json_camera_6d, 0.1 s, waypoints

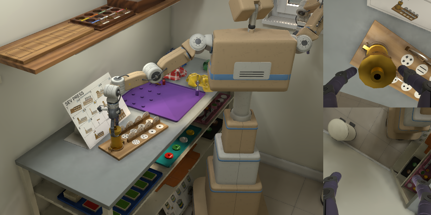R 873 -360 2372, 1 85 53, -100 -1 2, 126, tips 0 -74 146, 0 74 147. L -250 118 1977, 0 85 53, 11 -53 84, 75, tips 0 46 146, 0 -45 147. Base. Camera 1285, 0 -85 -53
{"right": {"position": [0.873, -0.360, 2.372], "rotation": [-0.020, 0.529, -0.848, -1.000, -0.006, 0.020], "gripper": 0.126, "thumb": [0.000, -0.074, 0.146], "index": [0.000, 0.074, 0.147]}, "left": {"position": [-0.250, 0.118, 1.977], "rotation": [-0.994, -0.053, 0.092, 0.106, -0.529, 0.842], "gripper": 0.075, "thumb": [0.000, 0.046, 0.146], "index": [0.000, -0.045, 0.147]}, "base": [0.000, 0.000, 0.000]}

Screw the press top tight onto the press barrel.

{"right": {"position": [0.873, -0.360, 2.372], "rotation": [-0.020, 0.530, -0.848, -1.000, -0.007, 0.019], "gripper": 0.126, "thumb": [0.000, -0.074, 0.146], "index": [0.000, 0.074, 0.147]}, "left": {"position": [-0.250, 0.118, 1.977], "rotation": [-0.983, 0.102, -0.150, -0.181, -0.523, 0.833], "gripper": 0.076, "thumb": [0.000, 0.047, 0.146], "index": [0.000, -0.045, 0.147]}, "base": [0.000, 0.000, -0.001]}
